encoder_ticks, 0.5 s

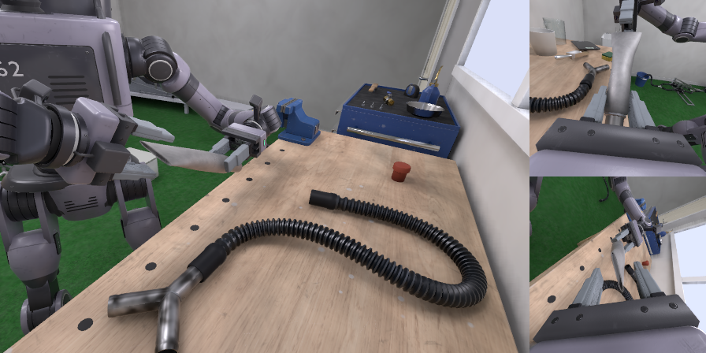R joints 80 -10 -59 43 -61 83 -146, 449 168 194, -46 76 -45, -1 50 86, 56. L joints -24 43 33 119 -61 66 -62, 364 310 117, 52 -83 -20, -85 -53 0, 39. Torso joints 374. Camera 872 119 389, -75 45 -49, 47 88 8
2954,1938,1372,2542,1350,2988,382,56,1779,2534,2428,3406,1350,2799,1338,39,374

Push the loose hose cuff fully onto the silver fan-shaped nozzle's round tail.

2920,1883,1345,2547,1325,2924,390,56,1779,2533,2428,3406,1351,2800,1337,29,374
